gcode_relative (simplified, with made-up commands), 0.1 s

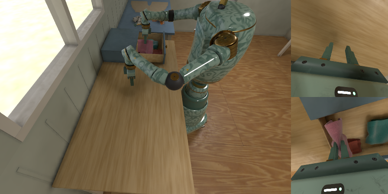R 497 -223 179, -1 0 -100, 1 -100 0, 10. L 546 250 157, 0 0 -100, -17 99 0, 40. Base. Camera 413 912 813, 4 -63 -77, -100 -8 2

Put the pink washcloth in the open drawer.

T1 G91 G1 X0.3 Y3.5 Z-8.2 A1.1 B0.0 C0.0 S5.4
